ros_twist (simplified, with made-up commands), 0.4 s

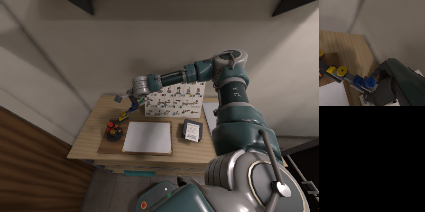R 560 -113 208, 0 0 -100, 99 13 0, 19, tips 15 23 124, 14 71 125, 6 43 74, -9 40 66, -21 39 59. Base. Head -29 50. Camera 122 -41 689, 56 -31 -77, -49 -87 0

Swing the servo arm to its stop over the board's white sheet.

twist: {linear: {x: -0.120, y: 0.004, z: 0.001}, angular: {x: -0.01, y: -0.01, z: -0.70}}
gripper: {position: 0.017}
thumb: {thumb_x: 0.000, thumb_y: 0.000, thumb_z: 0.000}
index: {index_x: 0.000, index_y: 0.000, index_z: 0.000}
middle: {middle_x: 0.000, middle_y: 0.000, middle_z: 0.000}
ring: {ring_x: 0.000, ring_y: 0.000, ring_z: 0.000}
little: {little_x: 0.000, little_y: 0.000, little_z: 0.000}
cmd_vel: {linear: {x: 0.000, y: 0.000}, angular: {z: 0.000}}
head: {pan: 0.00, tilt: 0.00}
